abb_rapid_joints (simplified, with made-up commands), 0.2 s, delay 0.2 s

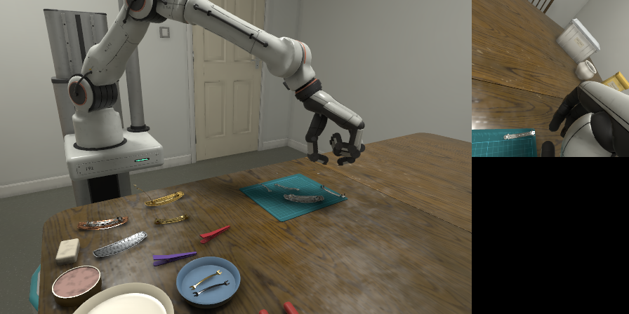R joints -36 38 76 3 33 -38, 662 481 92, 11 -8 -99, 57 82 0, 9, tips 24 45 155, 25 89 157, 9 62 106, -14 57 94, -30 55 85. Torso joints 394. Camera 1123 -87 368, -80 48 -35, 51 86 2
MoveAbsJ [-36.4,37.9,76.4,2.6,33.2,-37.9], v10, fine, tool0;
g_MoveTo 8.7;
Set_thumb [24.5,45.2,154.5];
Set_index [24.7,88.7,157.1];
Set_middle [8.8,61.7,105.7];
Set_ring [-14.2,57.3,94.0];
Set_little [-30.1,55.4,84.7];
Set_torso [393.9];

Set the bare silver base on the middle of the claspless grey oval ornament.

MoveAbsJ [-31.5,49.6,60.6,20.1,49.4,-67.8], v400, fine, tool0;
g_MoveTo 8.6;
Set_thumb [24.4,44.9,155.1];
Set_index [24.4,88.7,157.1];
Set_middle [8.6,61.8,105.9];
Set_ring [-14.3,57.3,93.2];
Set_little [-30.3,55.3,84.1];
